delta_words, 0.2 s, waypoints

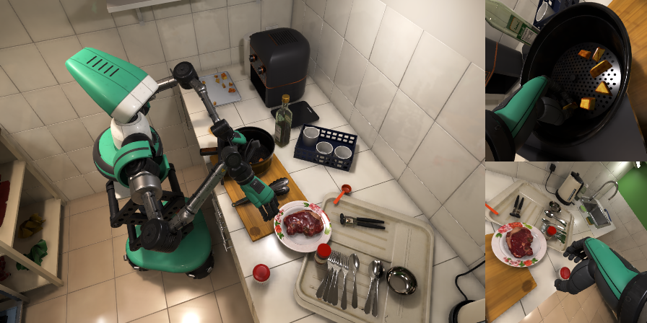R 36 860 514, -1 100 0, 82 0 -58, 54, tips 15 12 124, 21 81 126, 4 81 126, -12 82 122, -27 84 109. L -71 1065 929, -24 97 7, -86 -18 -48, 6, tips 15 -35 124, 24 -55 126, 7 -57 125, -10 -42 56, -22 -42 51. Base. Camera 1123, -3 77 63, 100 4 0

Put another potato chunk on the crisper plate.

R right 1 up 1 close 1t500500500i500500500r500500500l500500500 L right 0 open 7t500503500i500497500m500497500r500500500l501501501 B500501500
